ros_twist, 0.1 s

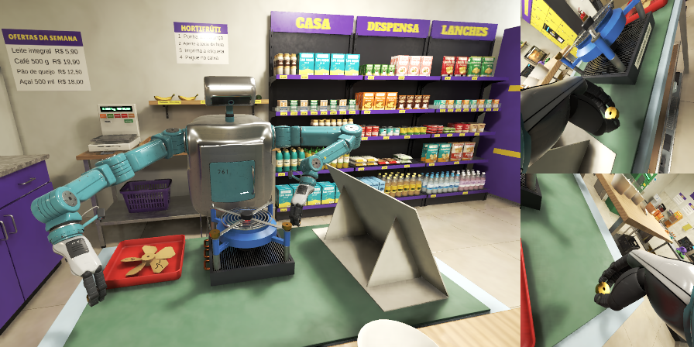R 698 -383 860, 0 0 -100, 82 57 0, 20, tips 15 26 124, 24 60 126, 6 61 125. L 413 210 839, 1 0 -100, -79 61 -1, 20, tips 16 -29 124, 24 -65 125, 6 -63 125. Base. Camera 1263 -117 1291, -94 20 -28, 21 98 -1

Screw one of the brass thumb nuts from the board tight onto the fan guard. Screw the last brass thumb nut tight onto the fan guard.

right_twist: {linear: {x: -0.045, y: 0.024, z: 0.232}, angular: {x: 0.04, y: -0.01, z: 0.57}}
right_gripper: {position: 0.005}
right_thumb: {thumb_x: 0.009, thumb_y: 0.023, thumb_z: -0.003}
right_index: {index_x: 0.000, index_y: 0.000, index_z: 0.000}
right_middle: {middle_x: 0.000, middle_y: 0.000, middle_z: 0.000}
left_twist: {linear: {x: 0.011, y: 0.005, z: 0.097}, angular: {x: 0.00, y: -0.01, z: 0.28}}
left_gripper: {position: 0.005}
left_thumb: {thumb_x: 0.000, thumb_y: 0.000, thumb_z: 0.000}
left_index: {index_x: 0.000, index_y: 0.000, index_z: 0.000}
left_middle: {middle_x: 0.000, middle_y: 0.000, middle_z: 0.000}
cmd_vel: {linear: {x: 0.000, y: 0.000}, angular: {z: 0.00}}
